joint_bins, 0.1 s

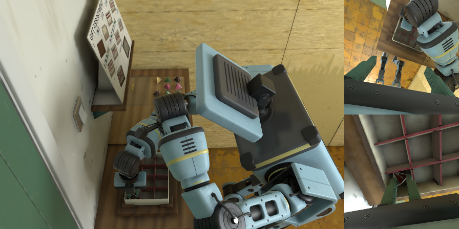R joints 124 -12 -91 46 92 -90 151, 591 85 61, 0 0 -100, -100 6 0, 22. L joints 151 29 -72 91 -61 110 -100, 451 112 371, 3 -16 -99, 11 -98 16, 110. Torso joints 313. Camera 473 723 1150, -4 -69 -72, -100 7 -1

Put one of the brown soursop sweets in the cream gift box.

128 128 128 129 128 128 129 51 128 128 128 128 128 128 128 255 128
